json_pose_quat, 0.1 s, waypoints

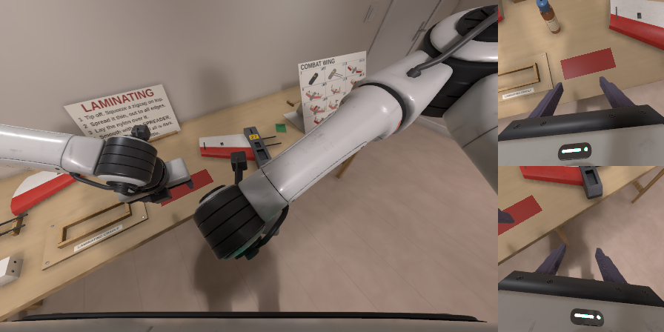R 346 1 105, 47 -8 -88, -16 -99 0, 74. L 410 221 100, 39 20 -90, 45 -89 0, 92. Base. Head 0 49. Camera 150 0 507, 66 0 -75, 0 -100 0
{"right": {"position": [0.346, 0.001, 0.105], "rotation": [0.020, 0.966, -0.080, 0.245], "gripper": 0.074}, "left": {"position": [0.410, 0.221, 0.100], "rotation": [0.051, -0.948, -0.227, -0.218], "gripper": 0.092}, "base": [0.000, 0.000, 0.000], "head": [0.001, 0.849]}

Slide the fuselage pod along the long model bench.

{"right": {"position": [0.345, 0.001, 0.106], "rotation": [0.020, 0.967, -0.080, 0.243]}, "left": {"position": [0.410, 0.221, 0.101], "rotation": [0.051, -0.950, -0.219, -0.218]}, "base": [0.025, 0.002, 0.079], "head": [-0.001, 0.848]}
